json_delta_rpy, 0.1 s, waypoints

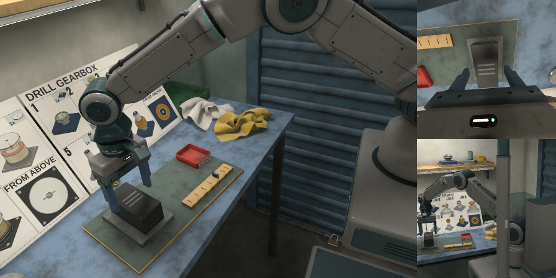R 597 333 97, -1 0 -100, 19 98 0, 80. Base. Camera 197 680 557, 41 -72 -56, -89 -45 -7

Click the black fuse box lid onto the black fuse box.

{"arm": {"position": {"x": -14.1, "y": -8.4, "z": 39.5}, "rotation": {"roll": -0.1, "pitch": -0.1, "yaw": 0.0}}, "base": {"forward": 0.3, "left": 0.0, "turn_left": 0.0}}
